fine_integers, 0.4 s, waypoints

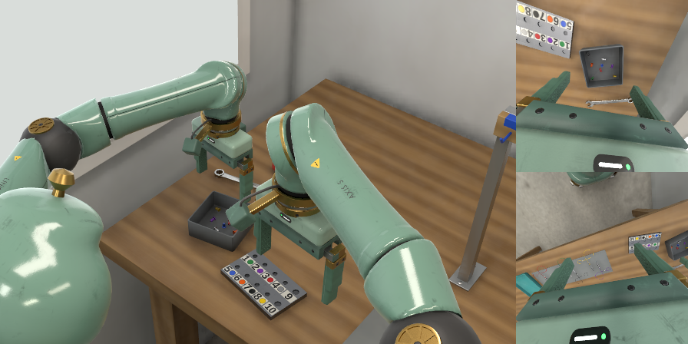R 475 -10 265, 0 0 -100, 0 100 0, 110. L 636 320 122, 1 0 -100, 0 100 0, 110. Camera -6 -429 950, 54 55 -63, 72 -69 1
47539,-1010,26514,-3,-31401,4,11000,63592,31954,12199,-15,31366,73,10957

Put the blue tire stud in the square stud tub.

done
